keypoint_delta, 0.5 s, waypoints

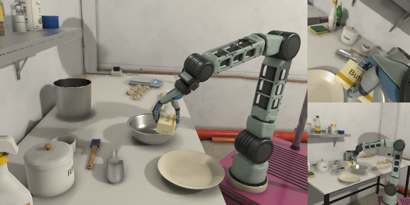R 65 364 825, 4 98 -18, -100 5 8, 58, tips 12 3 105, 17 73 106, 3 73 106, -11 72 102, -24 72 92. Camera 1392, 2 34 94, 100 -5 0

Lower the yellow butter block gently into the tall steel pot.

R384464627421512506458482533t500528497i500483499m500492499r500496500
